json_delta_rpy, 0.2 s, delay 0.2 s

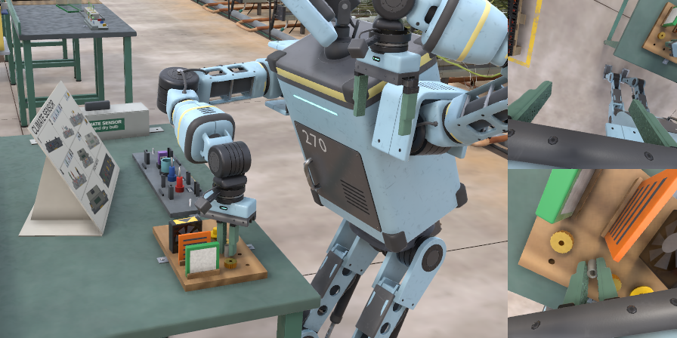R 410 62 35, 0 0 -100, 58 -82 0, 14. L 282 368 402, 0 0 -100, 0 -100 0, 110. Base. Camera 1077 1249 754, -49 -79 -36, -86 51 4

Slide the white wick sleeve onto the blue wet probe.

{"right": {"position": {"x": -0.2, "y": -2.1, "z": 15.0}, "grip": 0.08}}
